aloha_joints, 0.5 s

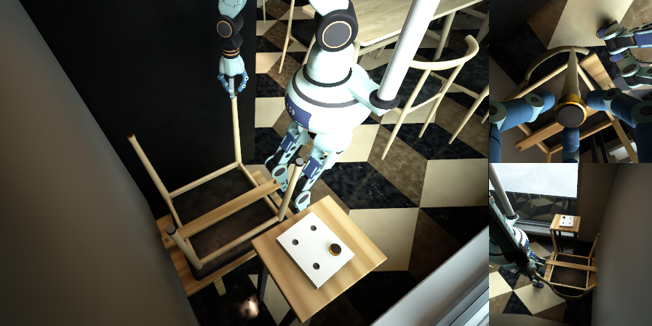R joints 37 22 139 15 14 -168, 242 -192 108, 0 0 -100, -45 89 0, 36, tips 0 -26 146, 23 13 146, -23 13 146. Torso joints 300. Base. Camera 619 564 740, -29 -53 -79, -86 51 -2
[0.640, 0.379, 2.434, 0.262, 0.250, -2.933, 0.26, 0.000, -0.026, 0.146, 0.023, 0.013, 0.146, -0.023, 0.013, 0.146, 0.300, 0.000, 0.000, 0.000]

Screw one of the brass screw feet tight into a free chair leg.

[0.640, 0.379, 2.435, 0.263, 0.249, -2.904, 0.19, 0.000, -0.022, 0.146, 0.018, 0.011, 0.146, -0.020, 0.011, 0.146, 0.300, 0.000, 0.000, 0.000]
